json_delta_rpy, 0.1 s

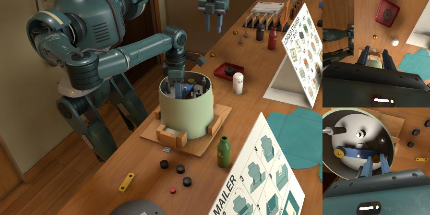R 444 -80 164, 1 1 -100, 39 -92 0, 22. L 426 267 255, 0 1 -100, 100 -1 0, 38. Base. Camera 882 -836 761, -45 66 -60, 86 50 -10

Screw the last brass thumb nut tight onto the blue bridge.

{"right": {"rotation": {"roll": 0.0, "pitch": 0.1, "yaw": -12.8}, "grip": 0.00}}
